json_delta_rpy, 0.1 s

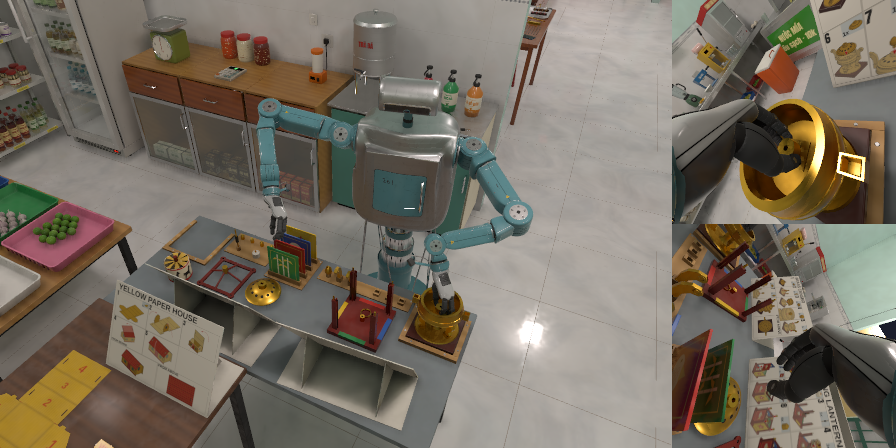R 432 -394 248, 38 -13 -92, 68 71 18, 28, tips 15 25 124, 20 68 125, 4 68 125. L 505 226 129, 0 0 -100, -78 -62 0, 24, tips 16 -28 124, 22 -66 125, 4 -67 125. Base. Camera 1635 196 1404, -73 -22 -64, -28 96 -1

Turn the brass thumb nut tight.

{"left": {"position": {"x": -0.7, "y": 0.3, "z": 0.1}, "rotation": {"roll": 0.1, "pitch": 0.1, "yaw": -12.6}, "grip": 0.09}}
